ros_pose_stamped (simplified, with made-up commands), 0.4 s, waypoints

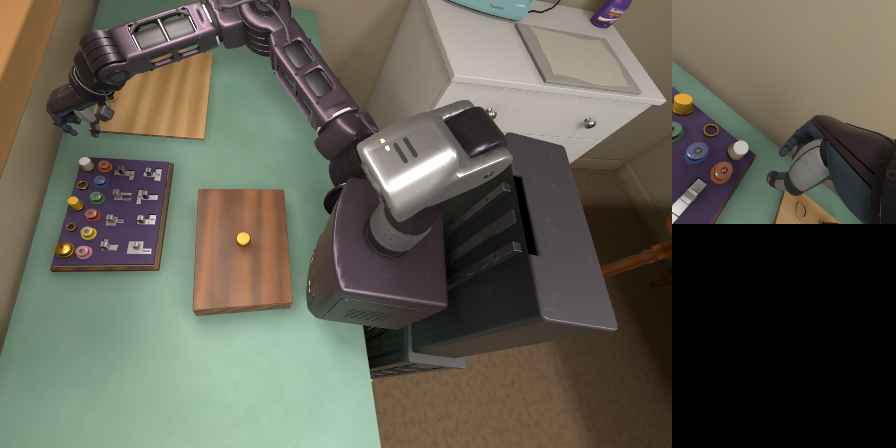R 603 -227 874, 1 0 -100, 98 18 1, 13, tips 13 21 104, 13 57 105, 5 37 62, -8 34 55, -18 33 50. Base. Camera 195 201 1490, -16 -47 -87, -97 -9 23
pose: {position: {x: 0.6032, y: -0.2272, z: 0.8738}, orientation: {x: 0.640, y: 0.769, z: 0.002, w: 0.002}}
gripper: {position: 0.0130}
thumb: {thumb_x: 0.0127, thumb_y: 0.0214, thumb_z: 0.1043}
index: {index_x: 0.0125, index_y: 0.0573, index_z: 0.1053}
middle: {middle_x: 0.0053, middle_y: 0.0367, middle_z: 0.0620}
ring: {ring_x: -0.0079, ring_y: 0.0339, ring_z: 0.0550}
little: {little_x: -0.0182, little_y: 0.0331, little_z: 0.0498}
base: {forward: 0.0000, left: 0.0000, turn_left: 0.000}

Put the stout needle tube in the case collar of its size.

pose: {position: {x: 0.6284, y: -0.3634, z: 0.8621}, orientation: {x: 0.640, y: 0.768, z: -0.002, w: 0.001}}
gripper: {position: 0.0135}
thumb: {thumb_x: 0.0123, thumb_y: 0.0205, thumb_z: 0.1040}
index: {index_x: 0.0125, index_y: 0.0569, index_z: 0.1053}
middle: {middle_x: 0.0052, middle_y: 0.0370, middle_z: 0.0614}
ring: {ring_x: -0.0080, ring_y: 0.0344, ring_z: 0.0548}
little: {little_x: -0.0180, little_y: 0.0331, little_z: 0.0492}
base: {forward: -0.0001, left: -0.0001, turn_left: 0.000}
